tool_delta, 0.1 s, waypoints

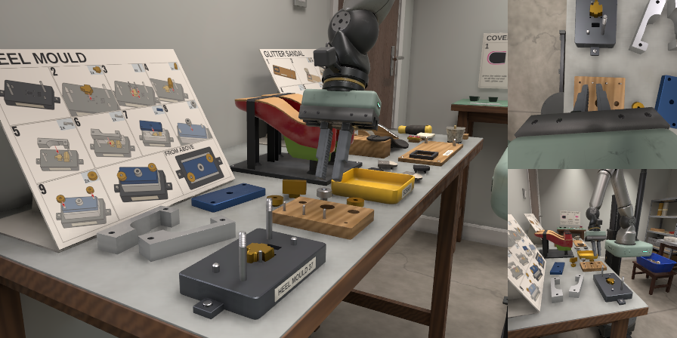R 110 174 682, -19 91 -37, -89 0 45, 14. Camera 1060, 0 24 97, 100 1 0

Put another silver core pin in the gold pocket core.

R500498511500500500504
